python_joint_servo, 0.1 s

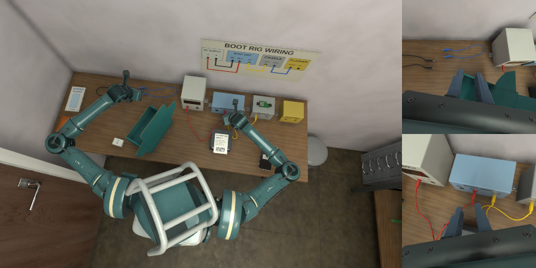R joints 74 48 -76 104 -116 65 30, 555 -165 165, 48 24 -84, 46 -89 1, 25. L joints 107 64 -97 104 -97 68 30, 549 301 287, 54 -11 -84, -20 -98 0, 24. Torso joints 456. Base. Camera 42 -101 1322, 31 5 -95, 18 -98 0
right.servo_j([1.284, 0.837, -1.329, 1.816, -2.030, 1.142, 0.522])
right.gripper.move(0.025)
left.servo_j([1.866, 1.122, -1.685, 1.816, -1.694, 1.178, 0.529])
left.gripper.move(0.024)
torso.move(0.456)
base.move(0.000, 0.000, 0.000)

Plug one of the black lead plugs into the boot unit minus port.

right.servo_j([1.284, 0.836, -1.329, 1.814, -2.030, 1.142, 0.521])
left.servo_j([1.866, 1.121, -1.686, 1.813, -1.693, 1.178, 0.528])
base.move(0.011, 0.027, -0.062)
